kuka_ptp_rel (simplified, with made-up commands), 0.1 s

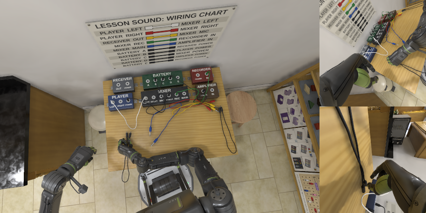R joints 29 8 -74 99 -20 -61 -2, 448 101 853, 75 -22 -62, 32 95 5, 5, tips 15 32 124, 16 61 125, 7 44 74, -10 40 66, -22 39 60. L joints 46 61 -26 120 86 -84 -4, 418 239 1074, -1 1 -100, -64 77 1, 6, tips 15 -32 124, 15 -62 125, 7 -44 74, -10 -41 66, -21 -39 60. Torso joints 467. Base. Camera 339 -86 1965, 20 -8 -98, -38 -92 0

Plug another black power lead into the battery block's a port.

R: PTP_REL {A1 -0.19, A2 -0.04, A3 -0.07, A4 -0.34, A5 -0.31, A6 0.32, A7 0.21}
R: GRIP(5.6)
L: GRIP(6.5)
